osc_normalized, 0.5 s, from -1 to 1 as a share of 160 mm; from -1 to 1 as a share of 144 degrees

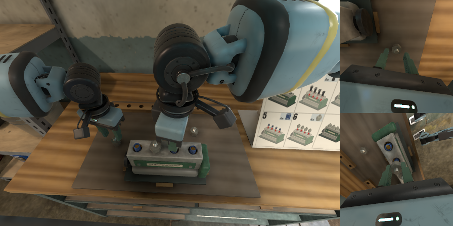R 374 2 173, 0 0 -100, -98 21 0, 27. L 442 212 75, -1 0 -100, 23 97 0, 41. Base. Head 3 48. Camera 195 4 473, 67 4 -74, 6 -100 0

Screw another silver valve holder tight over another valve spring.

[-0.003, 0.001, -0.089, 0.000, 0.000, 0.000, 0.98, 0.000, 0.000, 0.000, 0.000, 0.000, 0.000, 0.26, 0.000, 0.000, 0.000, 0.000, 0.000]
